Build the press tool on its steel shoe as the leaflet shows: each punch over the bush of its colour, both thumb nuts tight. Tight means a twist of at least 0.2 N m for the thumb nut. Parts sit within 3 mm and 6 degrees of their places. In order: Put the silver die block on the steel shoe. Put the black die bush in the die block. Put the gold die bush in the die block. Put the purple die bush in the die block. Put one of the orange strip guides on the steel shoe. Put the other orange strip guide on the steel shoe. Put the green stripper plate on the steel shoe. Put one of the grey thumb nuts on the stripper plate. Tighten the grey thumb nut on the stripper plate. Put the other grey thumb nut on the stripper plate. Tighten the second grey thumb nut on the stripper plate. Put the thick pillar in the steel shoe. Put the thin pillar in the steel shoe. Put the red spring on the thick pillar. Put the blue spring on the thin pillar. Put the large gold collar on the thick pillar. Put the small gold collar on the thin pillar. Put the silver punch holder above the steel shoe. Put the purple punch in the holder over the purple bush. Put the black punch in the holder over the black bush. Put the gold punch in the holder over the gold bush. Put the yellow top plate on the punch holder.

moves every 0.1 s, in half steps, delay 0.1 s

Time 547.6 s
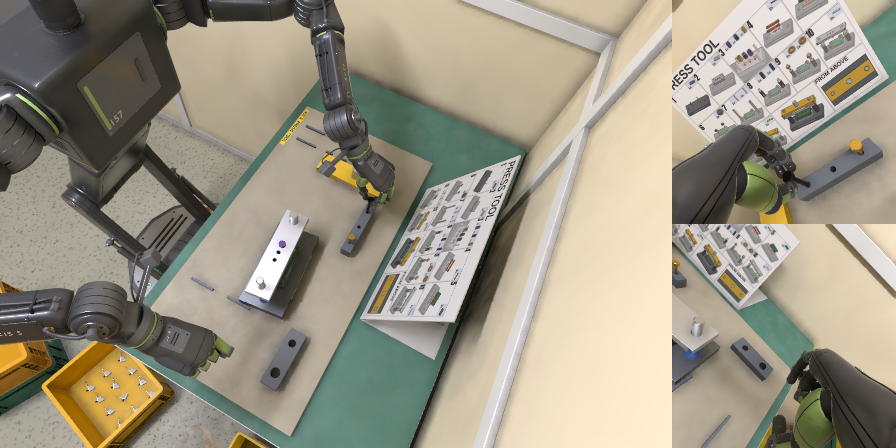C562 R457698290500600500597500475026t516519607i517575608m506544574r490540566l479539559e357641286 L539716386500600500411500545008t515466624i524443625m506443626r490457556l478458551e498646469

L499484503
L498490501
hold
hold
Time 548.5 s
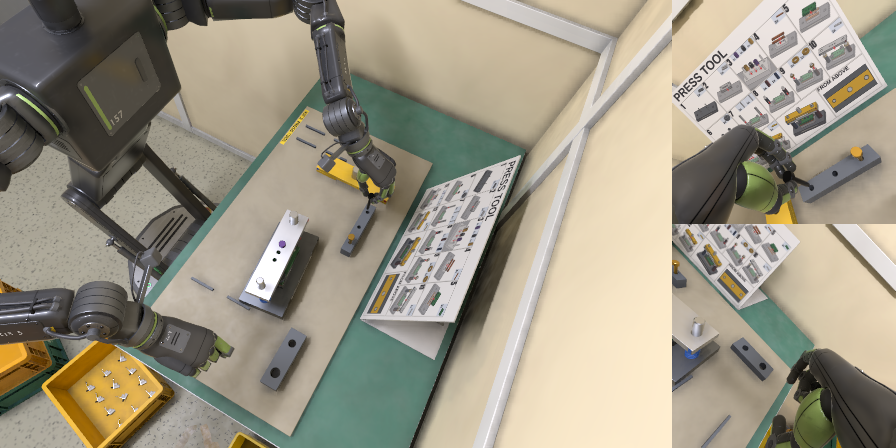C562 R457698290500600500597500475026t516519607i517575608m506544574r490540566l479539559e357641286 L538710384500600500411500545008t515466624i524443625m506443626r490457556l478458551e498643469

L464446464500498500500e500472469
L460458460e499480462
L456466455500496500500e498482454
L452468448e497484448
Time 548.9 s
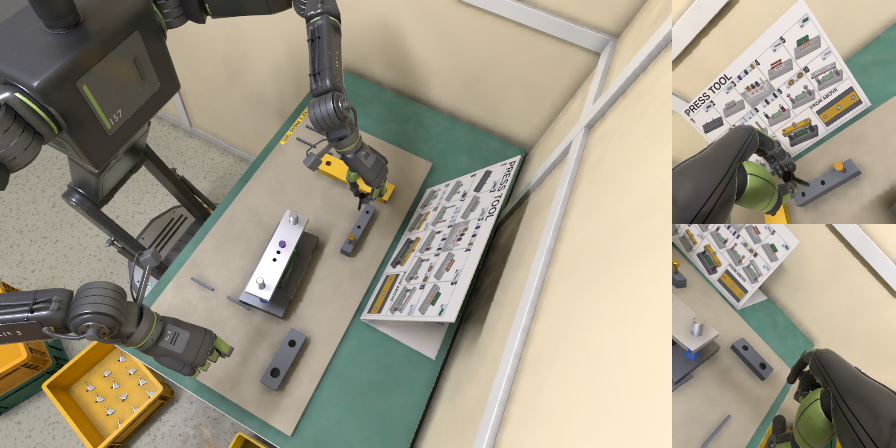C562 R457698290500600500597500475026t516519607i517575608m506544574r490540566l479539559e357640286 L530699376500600500410500544008t515466624i524443625m506443626r490457556l478458551e498637463

L450472444500498500500e493486441
L448474441500496500500e491486437
L447480442e489490436
L444486445500498500500e487492437
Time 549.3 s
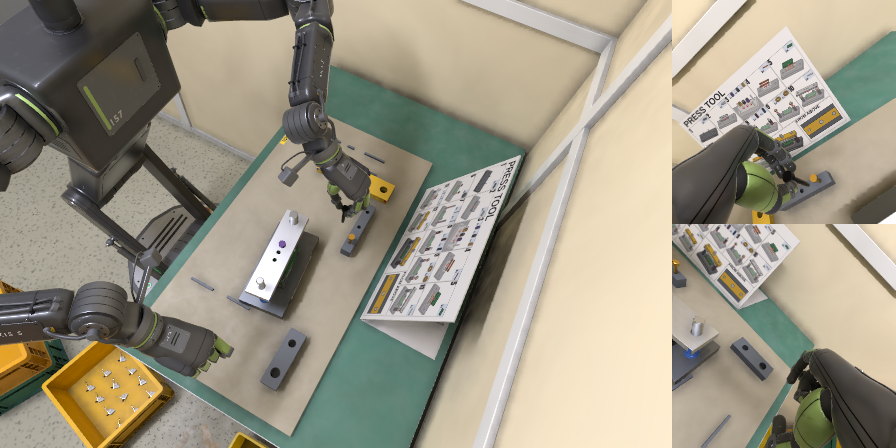C562 R457698290500600500597500475026t516519607i517575608m506544574r490540566l479539559e357641286 L519693363500600500409500541008t515466624i524443625m506443626r490457556l478458551e496633451

L443494452500496500500e484496441
L440496456499496498500e483496444
L434502457499498498500e480500441
L429506459500498496500e477502440
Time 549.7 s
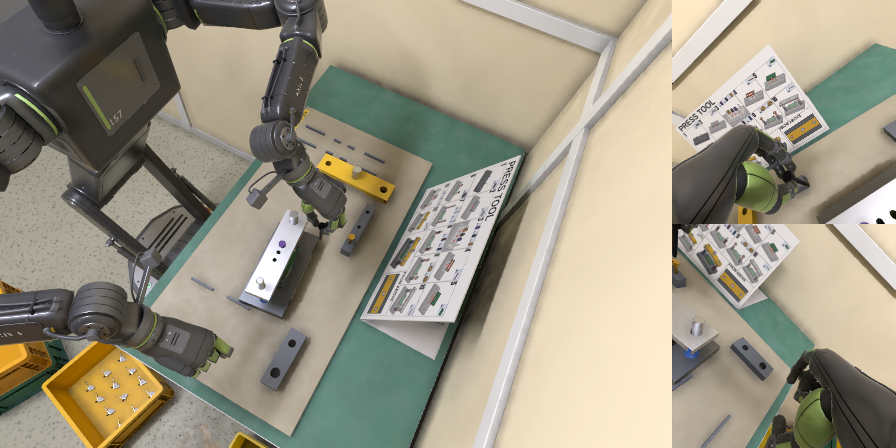C562 R457698290500600500597500475026t516519607i517575608m506544574r490540566l479539559e358641286 L507692352501600501408500539008t515466624i524443625m506443626r490457556l478458551e493632438

L427512474500496496500e479502448
L430512490501496497500
L445514505
L460514513
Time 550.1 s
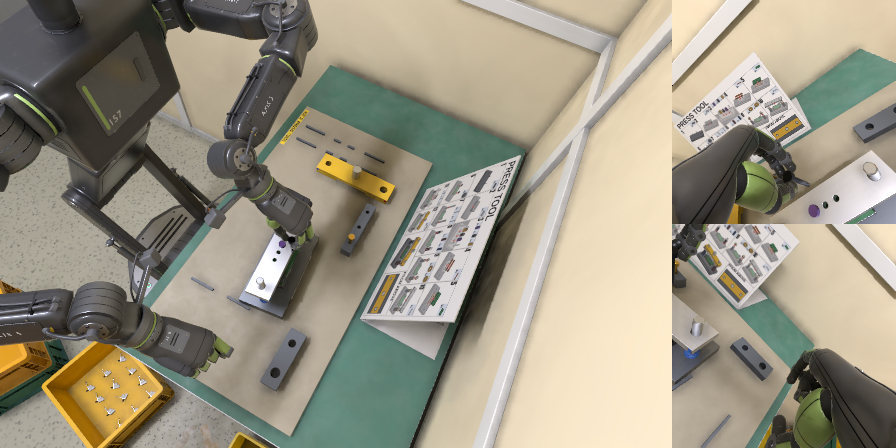C562 R457698290500600500597500475026t516519607i517575608m506544574r490540566l479539559e358640286 L492694345503600501407503537008t515466624i524443625m506443626r490457556l478458551e489632427

L479508512
hold
hold
hold
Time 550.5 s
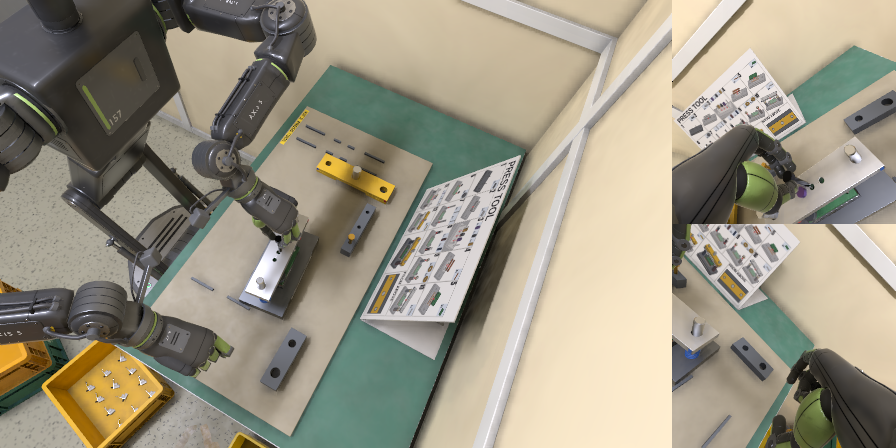C562 R457698290500600500597500475026t516519607i517575608m506544574r490540566l479539559e358640286 L486696346503600501407503537008t515466624i524443625m506443626r490457556l478458551e488632426

hold
L496500502499500503500
L495500503
L496500502499500503500
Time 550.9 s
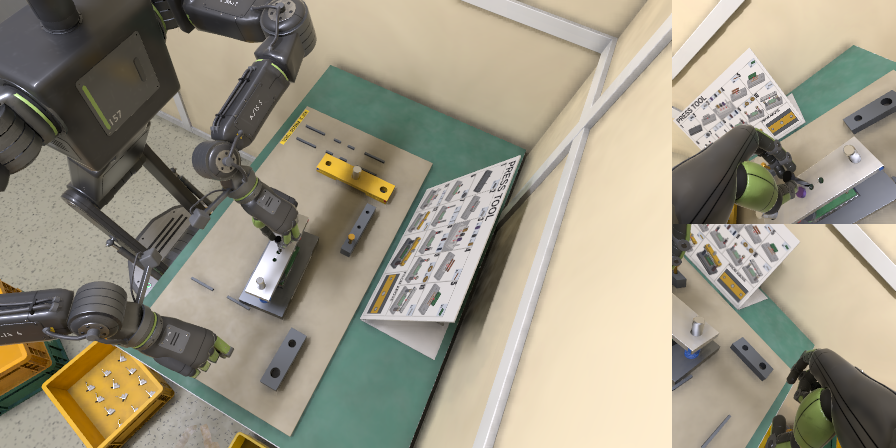C562 R457698290500600500597500475026t516519607i517575608m506544574r490540566l479539559e358640286 L486697346502600501407502537008t515466624i524443625m506443626r490457556l478458551e489633426

hold
L499498503
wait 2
L497500504
L497502504
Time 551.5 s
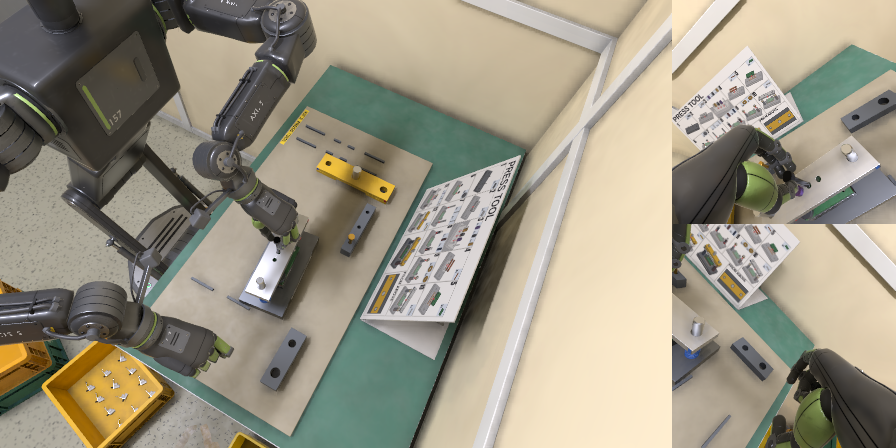C562 R457698290500600500597500475026t516519607i517575608m506544574r490540566l479539559e358640286 L486697346501600501407501537008t515466624i524443625m506443626r490457556l478458551e489633426

L499504503
L499506503
L499508503
L497508504
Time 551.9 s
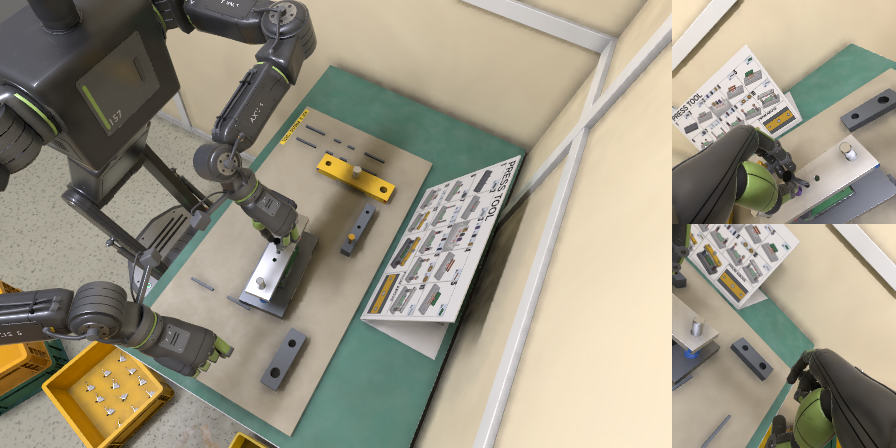C562 R457698290500600500597500475026t516519607i517575608m506544574r490540566l479539559e358640286 L486699346501600501407501537008t515466624i524443625m506443626r490457556l478458551e489634426

L497508504
L497508504
L499508503
L498506501
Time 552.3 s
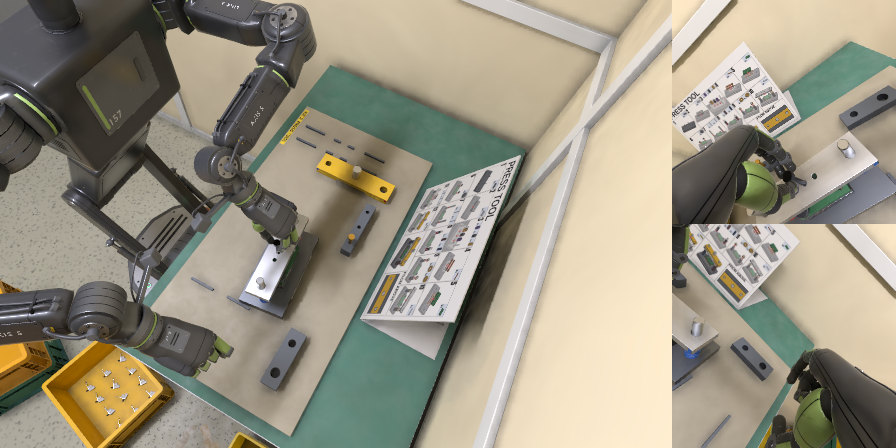C562 R457698290500600500597500475026t516519607i517575608m506544574r490540566l479539559e358640286 L485701346501600501407501537008t515466624i524443625m506443626r490457556l478458551e489635426

L498504501
L497502504
hold
hold
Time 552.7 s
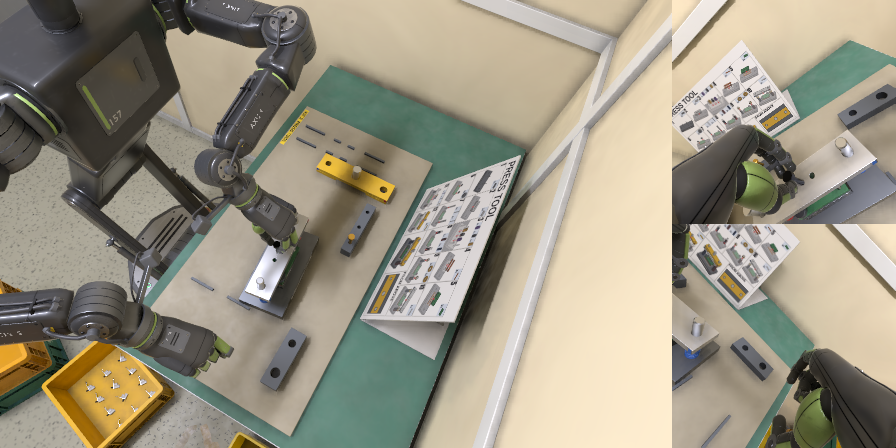C562 R457698290500600500597500475026t516519607i517575608m506544574r490540566l479539559e358640286 L485702346501600501407501537008t515466624i524443625m506443626r490457556l478458551e489636425

hold
L500500504
L500504504
L500510504
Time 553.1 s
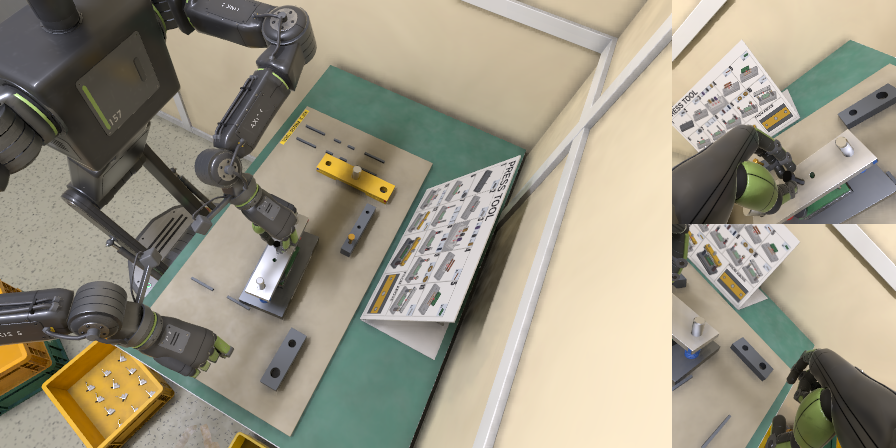C562 R457698290500600500597500475026t516519607i517575608m506544574r490540566l479539559e358640286 L485703346501600501407501537008t515466624i524443625m506443626r490457556l478458551e489636426

L499512503
L501512502
L499514503t499491497e496504493
L499514503
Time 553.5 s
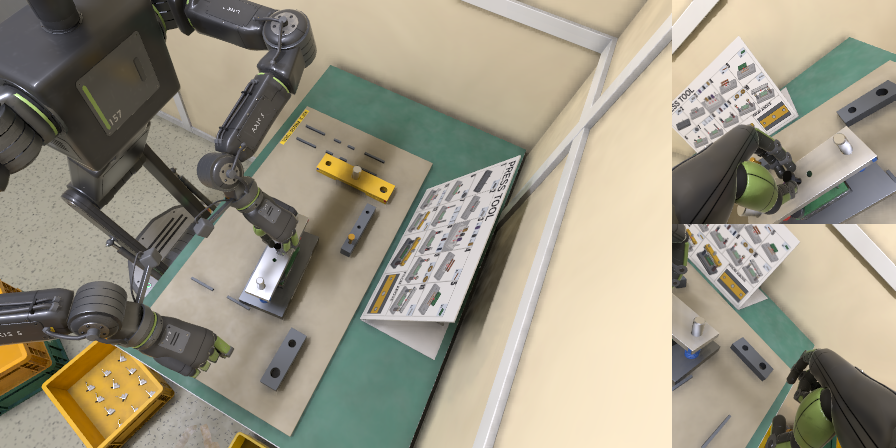C562 R457698290500600500597500475026t516519607i517575608m506544574r490540566l479539559e358640286 L485706346501600501407501537008t515466624i524443625m506443626r490457556l478458551e489638425

L499512503
L499512503
L499512503
L499508503
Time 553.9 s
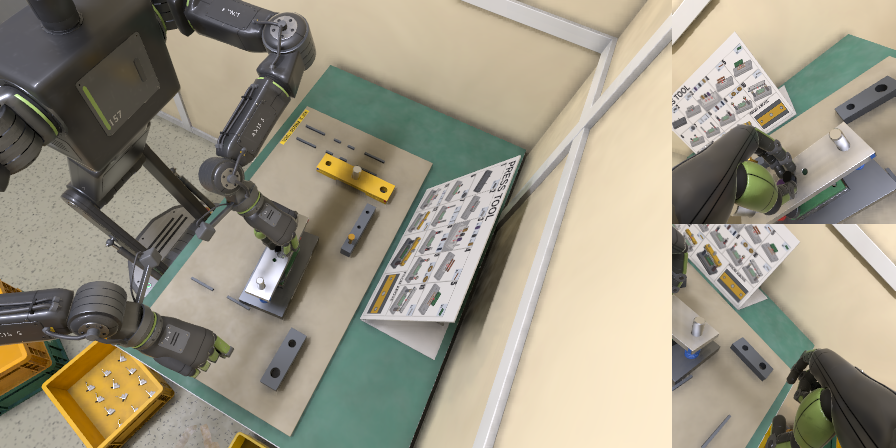C562 R457698290500600500597500475026t516519607i517575608m506544574r490540566l479539559e358641286 L485709346501600501407501537008t514466624i524443625m506443626r490457556l478458551e489639425

L499506503
hold
Lt501491498i499504499
hold
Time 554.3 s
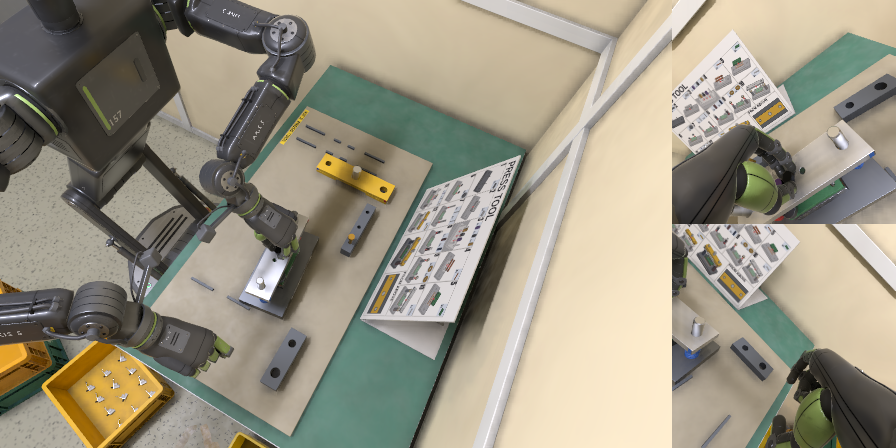C562 R457698290500600500597500475026t516519607i517575608m506544574r490540566l479539559e358641286 L485710346501600501407501537008t514466624i524443625m506443626r490457556l478458551e489640424

hold
Lt501495499i499502499m500503499
Lt500500499i500500499m500501500
Lt500502500i500498500m500498500
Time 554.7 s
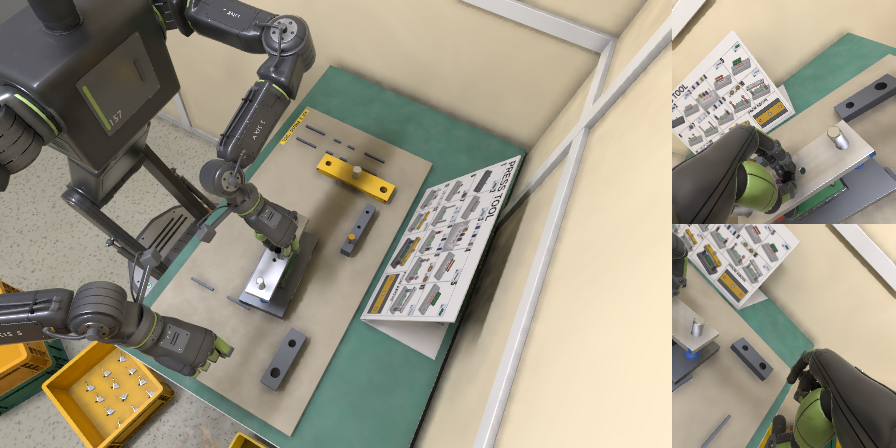C562 R457698290500600500597500475026t516519607i517575608m506544574r490540566l479539559e358641286 L485710346501600501407501537008t515466625i524442626m506442626r490457556l478458551e489640424

Lt500504500i500496500m500496500
Lt500509500i500489500m500488500r500501502l500501501
Lt500511500i500491500m500488499r500504503l500502505
Lt500510500m500493499r500501505l500501504
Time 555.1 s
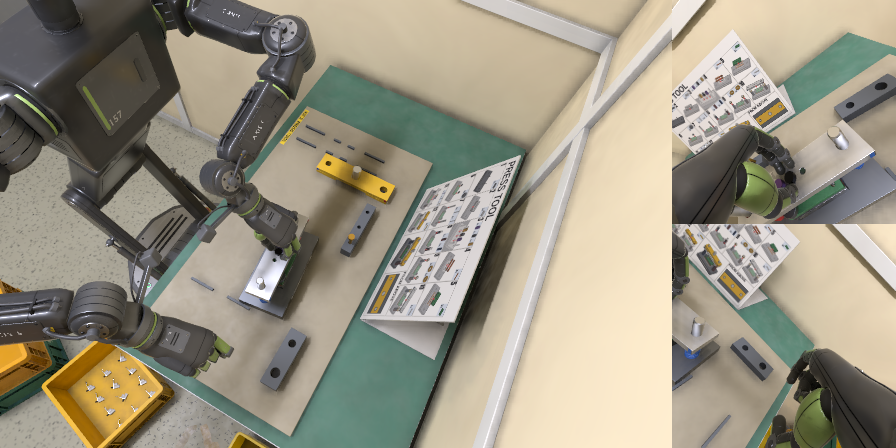C562 R457698290500600500597500475026t516519607i517575608m506544574r490540566l479539559e358641286 L485710346501600501407501537022t515472624i524435625m506434626r490458557l478459551e489641424

Lt500507500m500499500r500501503l501502504
Lt501503500m500502500r500499505l501501504
Lt500497500l501501504
Lt500495500i499500500m500501500r500499503l500500502
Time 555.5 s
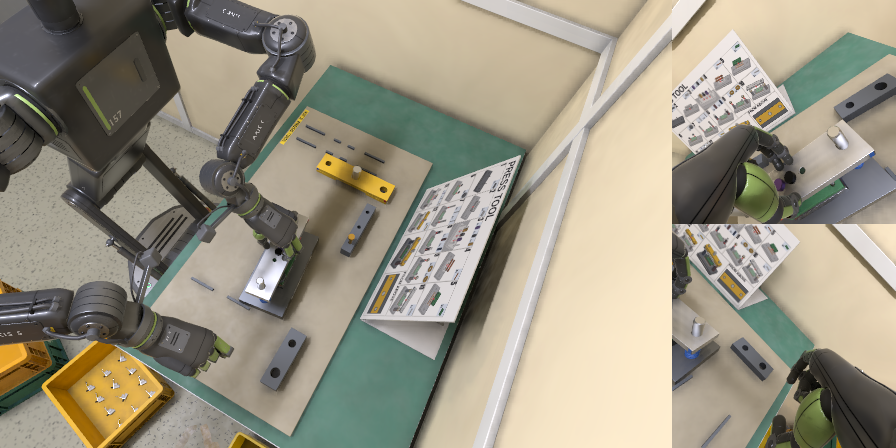C562 R457698290500600500597500475026t516519607i517575608m506544574r490540566l479539559e358641286 L485710346501600501407501537033t515480624i524432625m506431625r490459563l479461557e489641424

Lr500500502l500500501
Ll500500501
L499488503t500497500i500502500m500502500r500501501
L500470504t501493499i500504499m500504499r500501498l500499498
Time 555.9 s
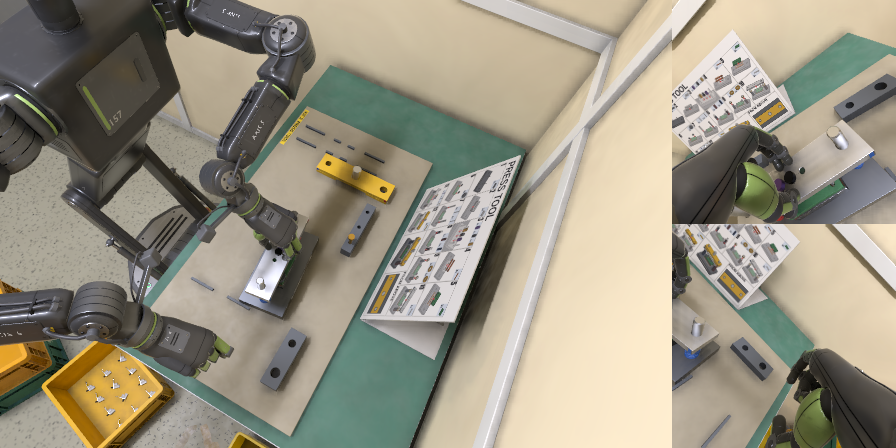C562 R457698290500600500597500475026t516519607i517575608m506544574r490540566l479539559e358641286 L485710346501600501407501537028t515475624i523432625m506432625r490459565l479461559e489641424

L511456508t500500501i501500500m500499500r500501501l501500500
L527452514500502500500t500502500i500498500l500500501
L548456516499504503500e512476534
L569468522499506503500i500499500e517482543
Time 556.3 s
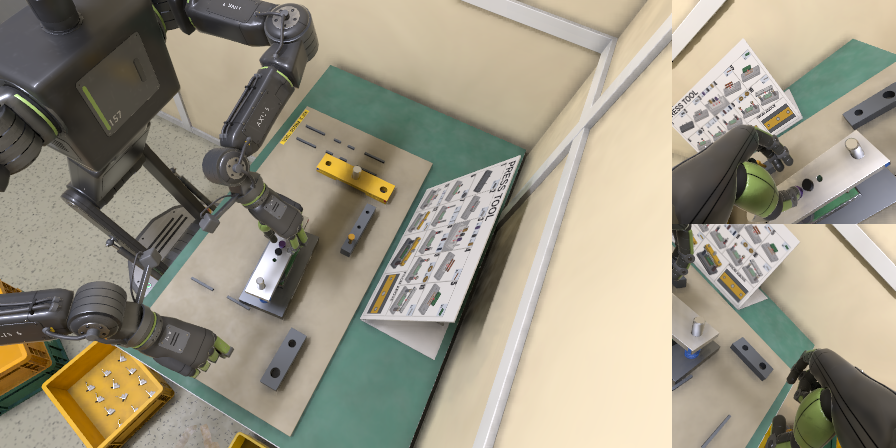C562 R457698290500600500597500475026t516519607i517575608m506544574r490540566l479539559e358641286 L490702348501600501407501538026t515474624i524432625m506432625r490460566l479461560e490637428

L580482527
L581498529498504501500
L578510531500504500500
L573516531500504500500
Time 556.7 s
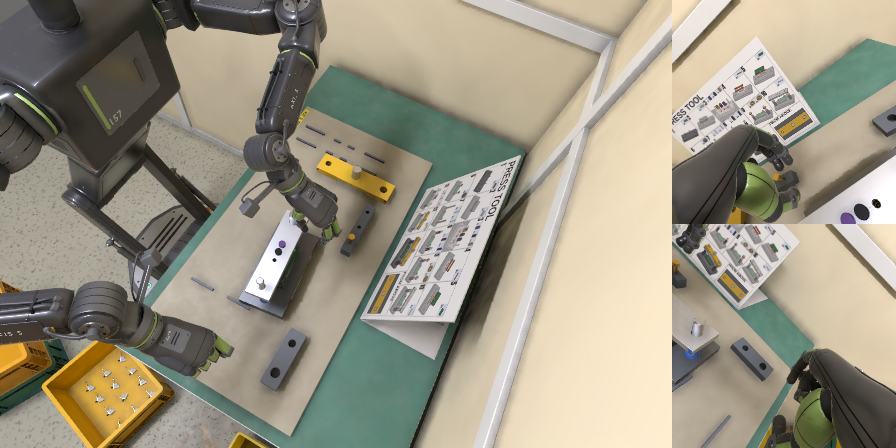C562 R457698290500600500597500475026t516519607i517575608m506544574r490540566l479539559e358640286 L507699353500600500409500541027t515474624i524432625m506431625r490460566l479461560e494635438

L564522531
L556528533499502498500e508516525
L549540532499504498500e508520521
L543550528
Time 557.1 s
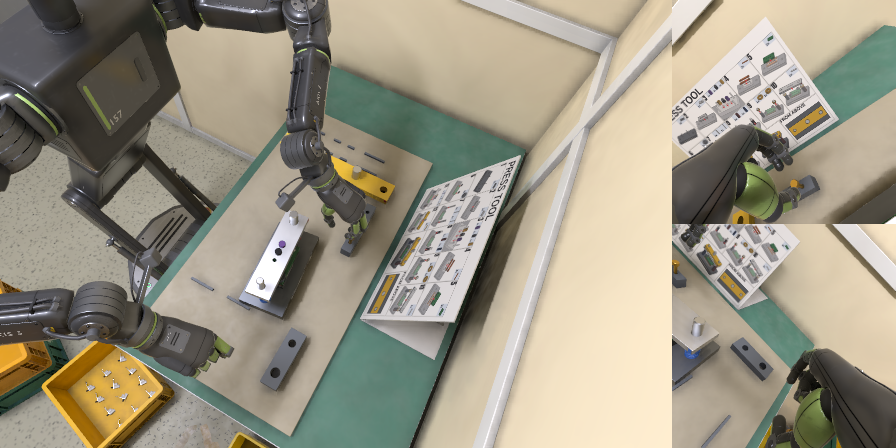C562 R457698290500600500597500475026t516519607i517575608m506544574r490540566l479539559e357641286 L521705359500600501410500543027t515474624i524432625m506431625r490460566l479461560e496639445

L532554524
L521548521
L512532514500502500500
hold
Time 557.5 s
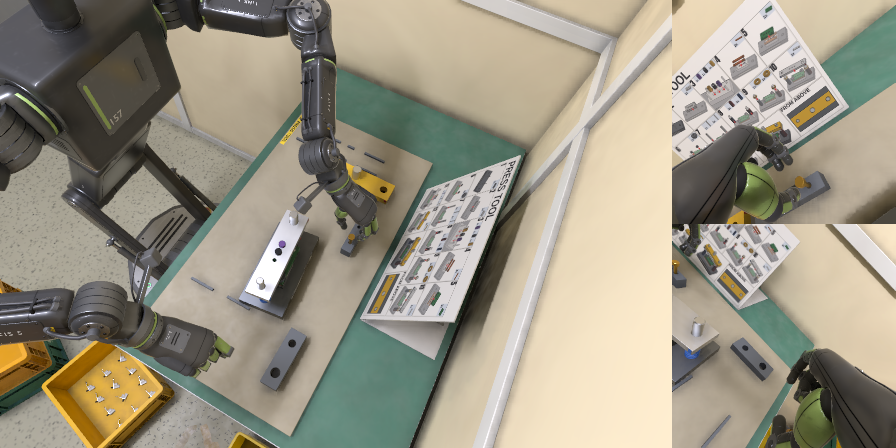C562 R457698290500600500597500475026t516519607i517575608m506544574r490540566l479539559e357641286 L528717364500600501410500544027t515474624i524432625m506431625r490460566l479461560e497645448

hold
hold
hold
L497508504
L496518502
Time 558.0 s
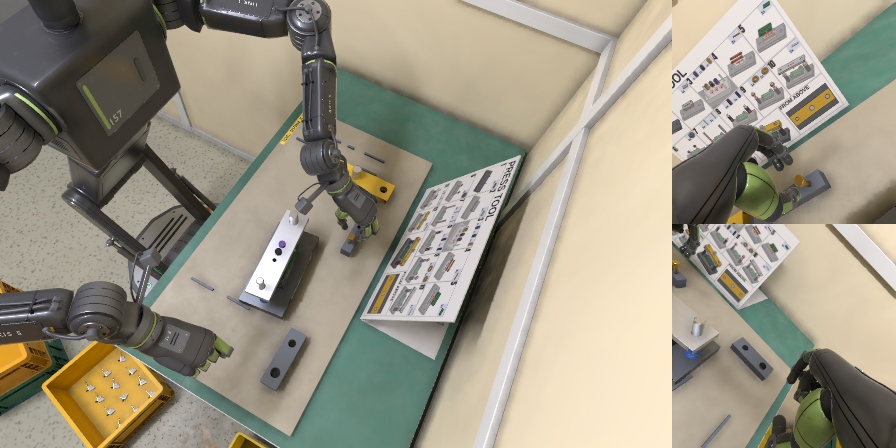C562 R457698290500600500597500475026t516519607i517575608m506544574r490540566l479539559e357641286 L528717364500600501411500545027t515474624i524432625m506431625r490460566l479461560e497646449

L496522502
L496520502
L497520504
L499518503e497508495
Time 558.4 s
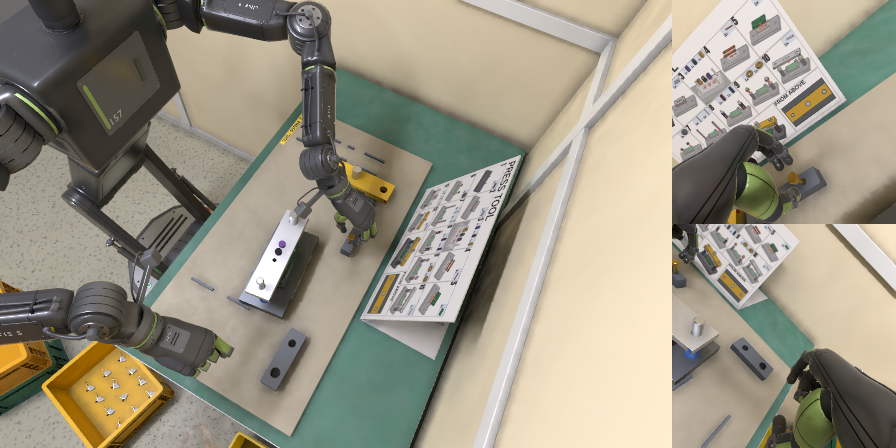C562 R457698290500600500597500475026t516519607i517575608m506544574r490540566l479539559e357641286 L527722364500600501411499545027t515474624i524432625m506431625r490460566l479461560e497649448

L499510503e498502492
L499502503
hold
hold
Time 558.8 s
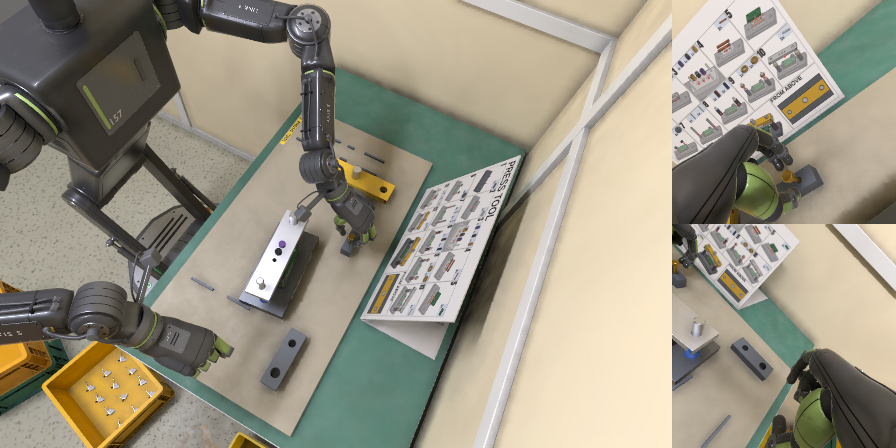C562 R457698290500600500597500475026t516519607i517575608m506544574r490540566l479539559e357641286 L527725364500600501411500545027t515474624i524432625m506431625r490460566l479461560e497650447

Lt500496500i500504500m500505500
hold
Lt500496500i500505500m500505500
L499496503t500497500i500505500m500505500
Lt500497500i500505500m500505500
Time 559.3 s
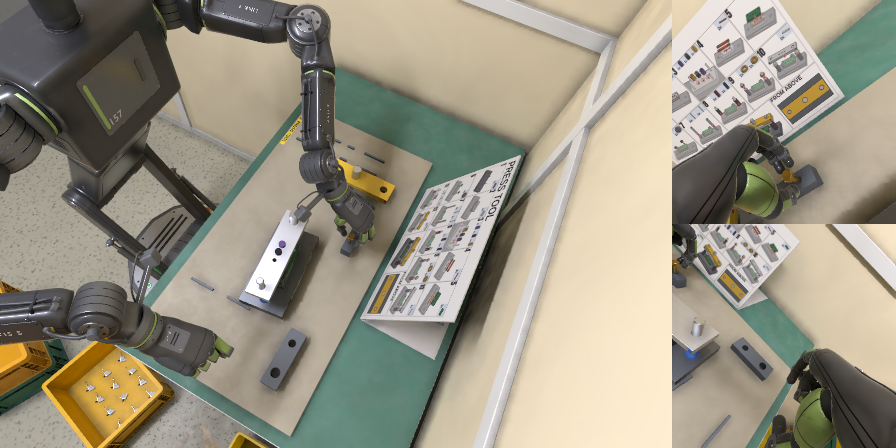C562 R457698290500600500597500475026t516519607i517575608m506544574r490540566l479539559e357641286 L527725364500600501411500545019t515471624i524436625m506436625r490460566l479461560e497650447

Lt500497500i500505500m500505500
Lt500497500i500505500m500505500
Lt500497500i500505500m500505500
Lt500499500i500501500m500501500
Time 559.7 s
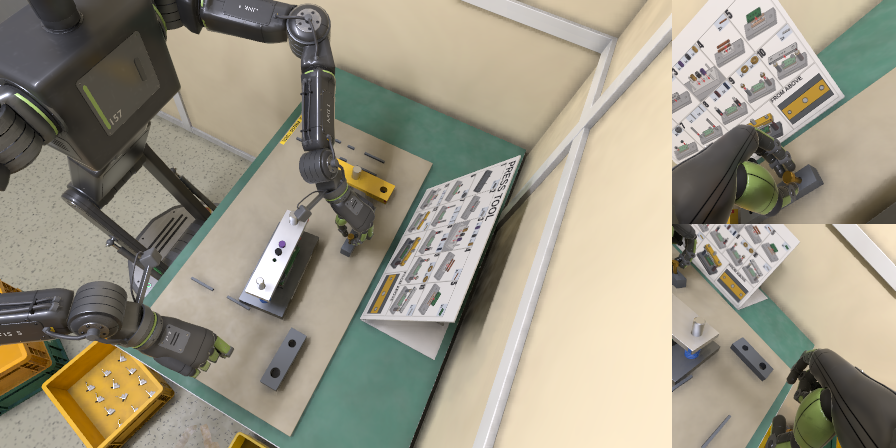C562 R457698290500600500597500475026t516519607i517575608m506544574r490540566l479539559e357641286 L527725364500600501411500545011t515468624i524442626m506442626r490460566l479461560e497650447

Lt500495499i499502499m500502499r500500499l500500499
Lt501491497i499503498m500503497r500500497l501500497
hold
Lt501491497i499505498m499505498r500500497l501500497
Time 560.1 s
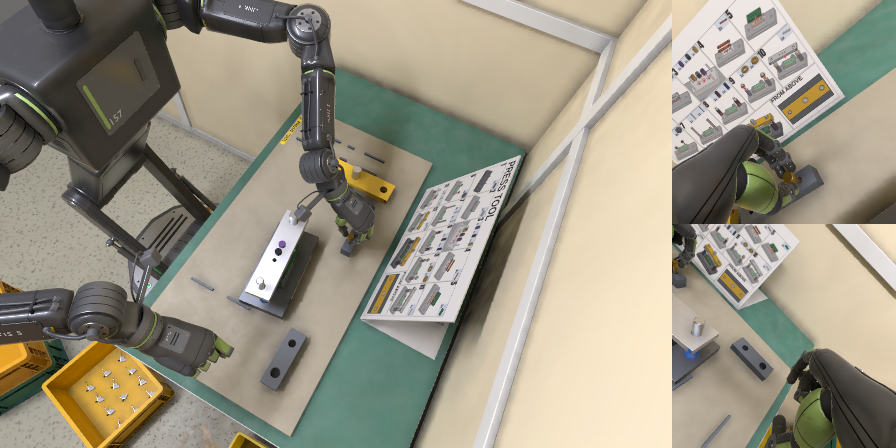C562 R457698290500600500597500475026t516519607i517575608m506544574r490540566l479539559e357641286 L527725364500600501411500545009t515467624i524443625m507443625r490460565l479461559e497650447

Lr500500497
Lt500492498r500500497l500500498
Lr500500497l500500498
hold
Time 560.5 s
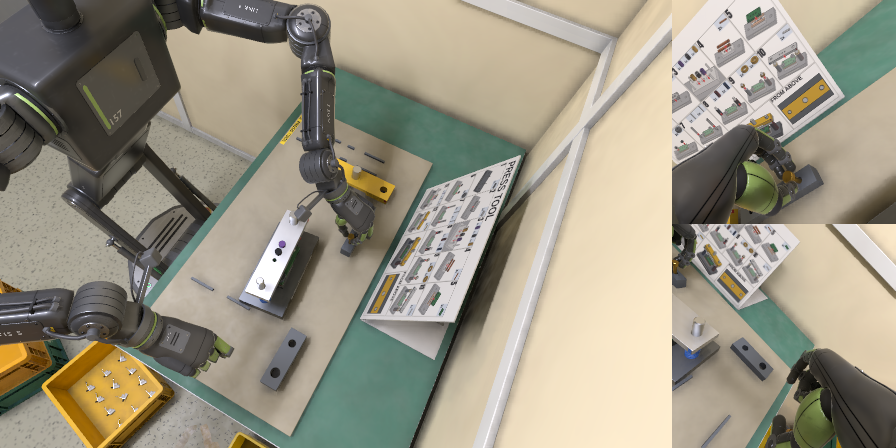C562 R457698290500600500597500475026t516519607i517575608m506544574r490540566l479539559e357641286 L527725364500600501411500545008t515466624i524443625m506444625r490460561l479461555e497650447

Li499505499r500499497l500499498
hold
hold
L499492503t501491498r499499499l500499498
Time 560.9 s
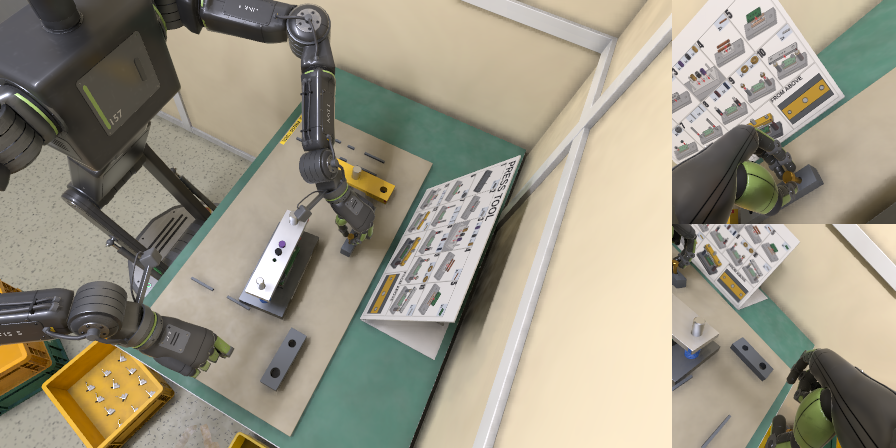C562 R457698290500600500597500475026t516519607i517575608m506544574r490540566l479539559e357641286 L527725364500600501411500545008t515467624i524443626m506444625r490459558l479460553e497650447

L499486503
L499480503
L498474505r500499499l500499499
L500470504
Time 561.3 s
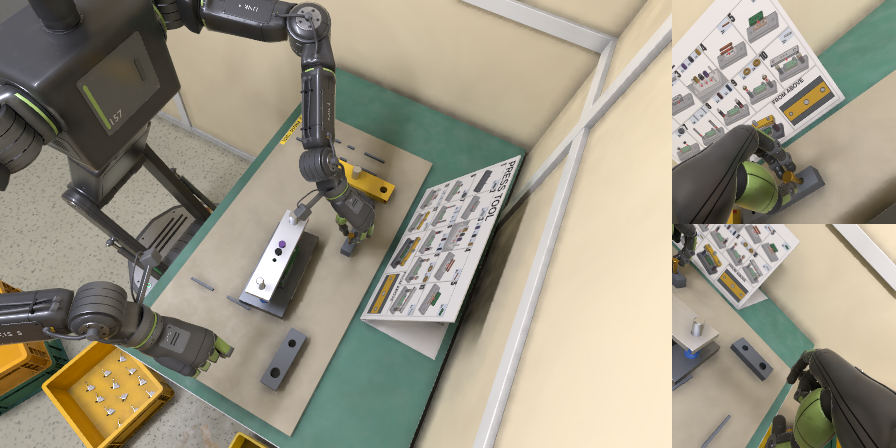C562 R457698290500600500597500475026t516519607i517575608m506544574r490540566l479539559e357641286 L527723364500600501411500545008t515466624i524443626m506444625r490459557l478459551e497649448

L499472503
L498474501
L498474501
L499476503
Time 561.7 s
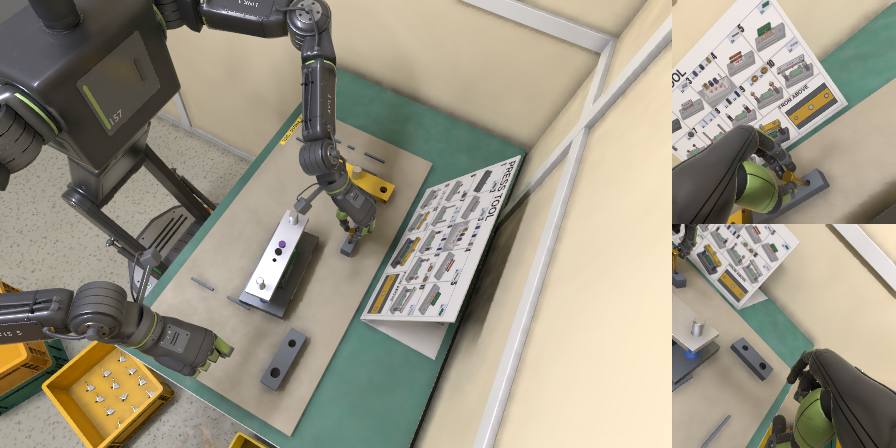C562 R457698290500600500597500475026t516519607i517575608m506544574r490540566l479539559e357641286 L527717364500600501411500545008t515466624i524443626m506444625r490458556l478458551e497646449

L499484503
L499492503
hold
L499496503
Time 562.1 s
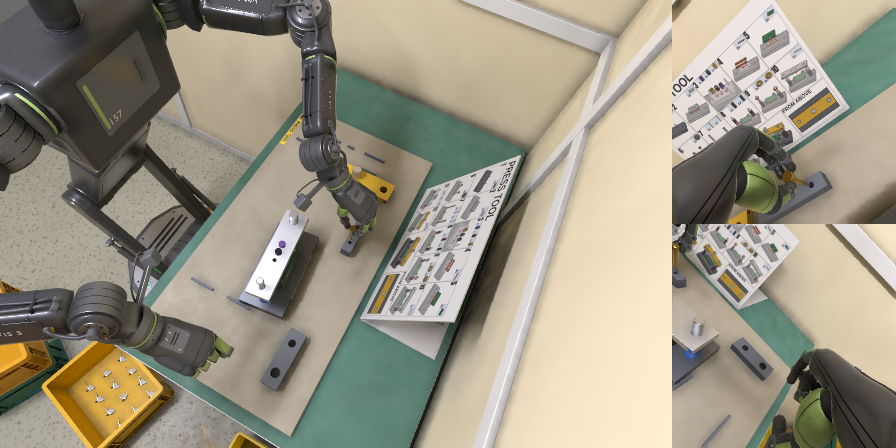C562 R457698290500600500597500475026t516519607i517575608m506544574r490540566l479539559e357641286 L527714364500600501411500545008t515466624i524443626m506444625r490458556l478458551e497645449

hold
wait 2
L496480500
L491460495499502498500e498476496
L482442486499504498500e497466490
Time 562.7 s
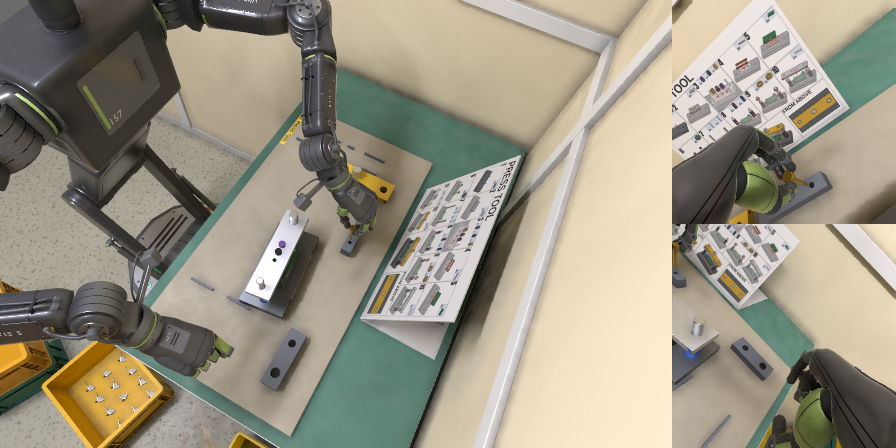C562 R457698290500600500597500475026t516519607i517575608m506544574r490540566l479539559e357641286 L527712363500600501411500545008t515466624i524443626m506444625r490458556l478458551e497644449

L473436477500506500500e495468485
L464442468501506502500t500492498i499506498m501503499r500499499e493472477
L457454463500508500500e491478469
L449462456500508500500e489482459
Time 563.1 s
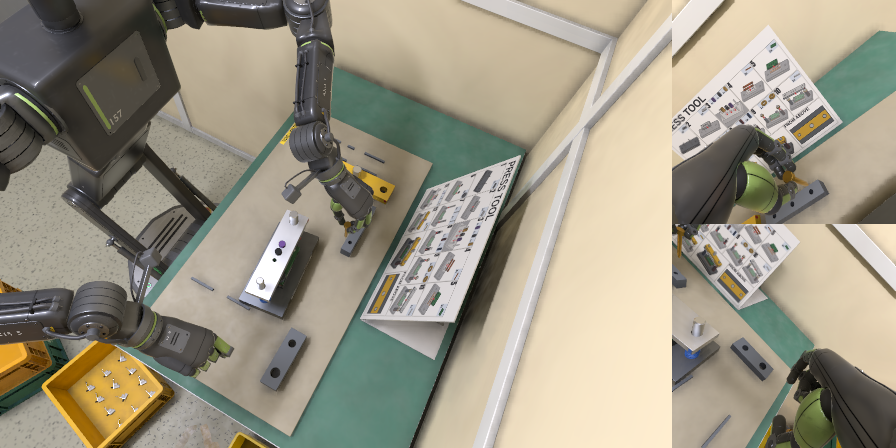C562 R457698290500600500597500475026t516519607i517575608m506544574r490540566l479539559e357641286 L522700358500600500412500548008t515466624i524443626m506444625r490458556l478458551e496637446

L442466450498508501500e485484452
L438474450500508500500e482488451
L435480454500506500500e482492451
L430492463500506500500e482496455
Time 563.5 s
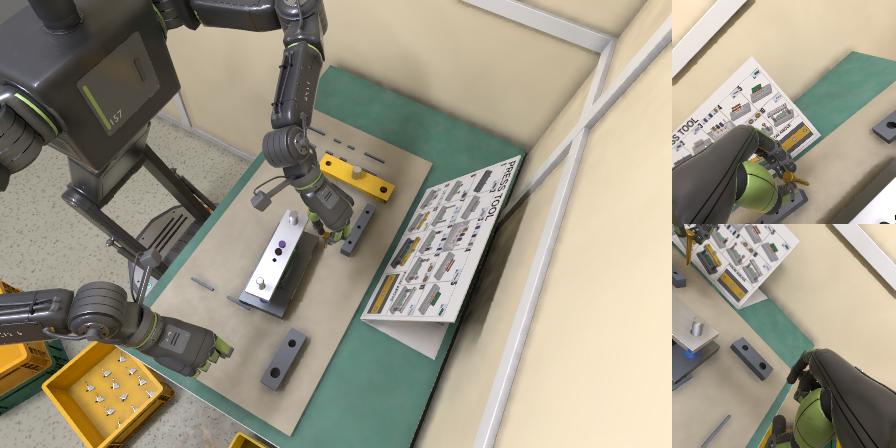C562 R457698290500600500597500475026t516519607i517575608m506544574r490540566l479539559e357641286 L510693347500600500416500554008t514467624i524444626m507443626r490457555l478458550e493633437

L426500472499508498500t502491497e483496461
L423508484499508498500e487498469
L424508495499506498500
L438512506
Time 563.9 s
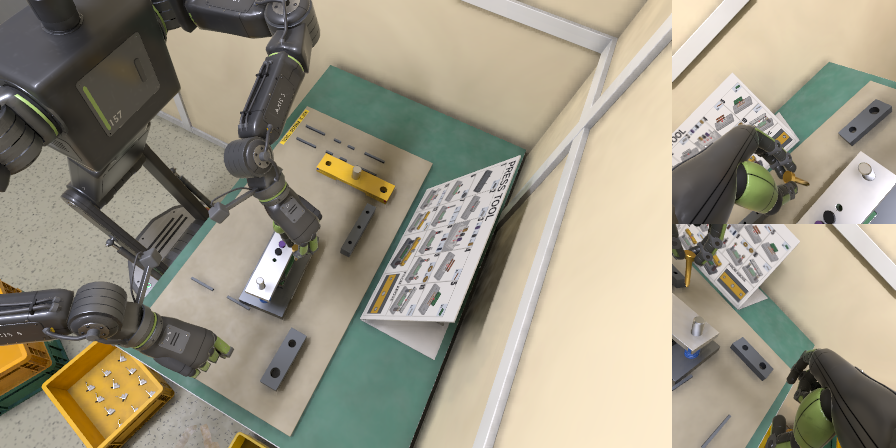C562 R457698290500600500597500475026t516519607i517575608m506544574r490540566l479539559e358641286 L494693340501600500419501558008t515466624i524443626m507443626r490457555l478458550e490632429

L460514513500502500500
L481508512
L495500507
hold
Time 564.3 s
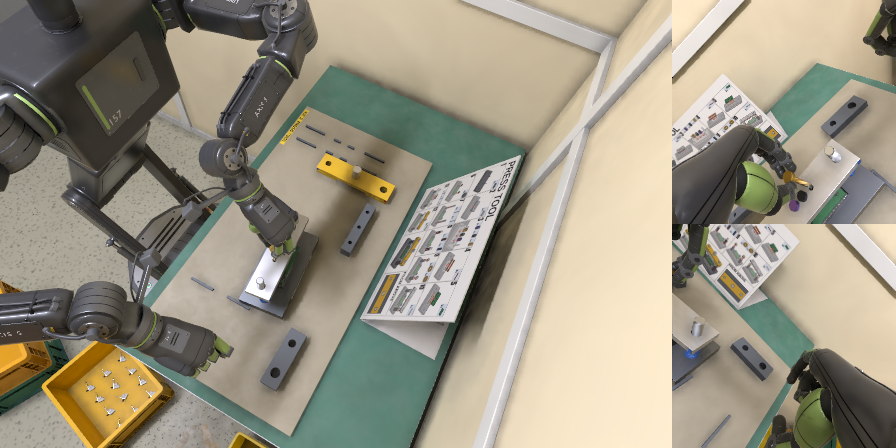C562 R457698290500600500597500475026t516519607i517575608m506544574r490540566l479539559e358640286 L484696341502600500420502560008t515466624i524443626m507443626r490457555l478458550e489632428

hold
L497500504
L497502504
L498504505
L498506505
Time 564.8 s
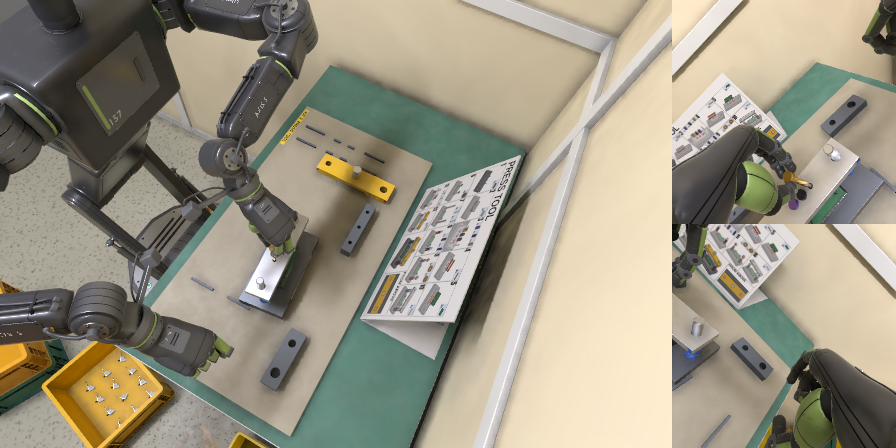C562 R457698290500600500597500475026t516519607i517575608m506544574r490540566l479539559e358640286 L484696341502600500420501559008t515466624i524443626m507443626r490457555l478458550e489632428

L498506505
L497506504
L497506504
L499506503
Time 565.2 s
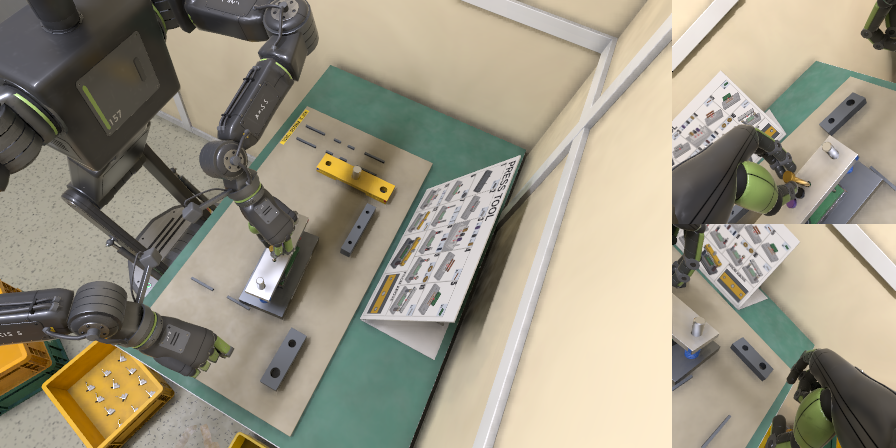C562 R457698290500600500597500475026t516519607i517575608m506544574r490540566l479539559e358640286 L484698342502600500420501559008t515466624i524443626m507443626r490457555l478458550e489633428

L499506503
L499506503
L497506504t503491498m499504498
L497506504
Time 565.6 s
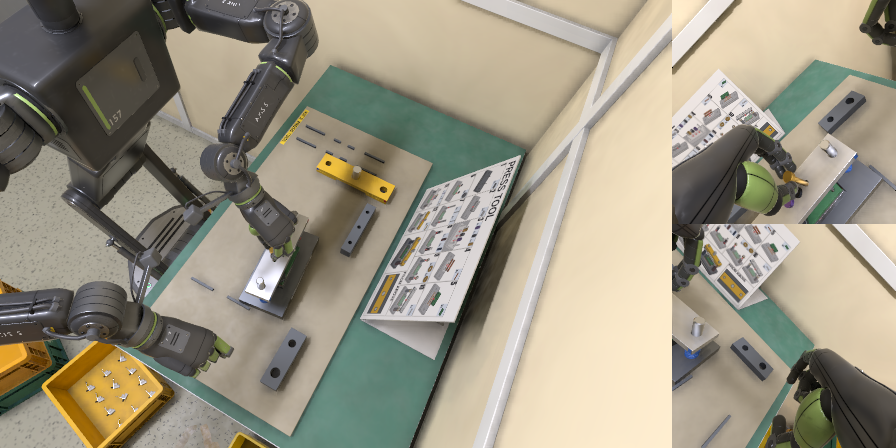C562 R457698290500600500597500475026t516519607i517575608m506544574r490540566l479539559e358640286 L484700342502600500420501560008t515466624i524443626m507443626r490457555l478458550e490635428

L497506504
L499506503
L499504503t501494498i498505498m500502499r500500501l500500501
L499502503r500500502l501501502
